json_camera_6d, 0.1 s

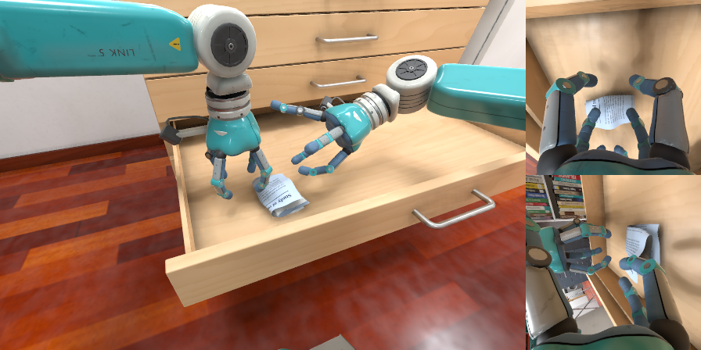R 62 -29 405, -83 55 13, 55 84 -4, 109, tips 0 -102 102, 20 0 123, 0 20 123, -101 0 104. L -40 7 404, 5 76 64, -88 -28 39, 59, tips 0 36 123, 36 0 123, 0 -37 124, -36 0 123. Camera 607, 0 -77 -64
{"right": {"position": [0.062, -0.029, 0.405], "rotation": [0.127, -0.035, 0.991, 0.548, 0.835, -0.041], "gripper": 0.109, "thumb": [0.000, -0.102, 0.102], "index": [0.020, 0.000, 0.123], "middle": [0.000, 0.020, 0.123], "ring": [-0.101, 0.000, 0.104]}, "left": {"position": [-0.040, 0.007, 0.404], "rotation": [-0.478, 0.583, -0.658, -0.877, -0.276, 0.393], "gripper": 0.059, "thumb": [0.000, 0.036, 0.123], "index": [0.036, 0.000, 0.123], "middle": [0.000, -0.037, 0.124], "ring": [-0.036, 0.000, 0.123]}}

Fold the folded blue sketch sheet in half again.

{"right": {"position": [0.062, -0.029, 0.405], "rotation": [0.132, -0.035, 0.991, 0.554, 0.831, -0.044], "gripper": 0.108, "thumb": [0.000, -0.103, 0.102], "index": [0.018, 0.000, 0.123], "middle": [0.000, 0.019, 0.123], "ring": [-0.101, 0.000, 0.103]}, "left": {"position": [-0.039, 0.008, 0.404], "rotation": [-0.478, 0.583, -0.658, -0.877, -0.276, 0.393], "gripper": 0.059, "thumb": [0.000, 0.036, 0.124], "index": [0.037, 0.000, 0.123], "middle": [0.000, -0.036, 0.123], "ring": [-0.037, 0.000, 0.123]}}
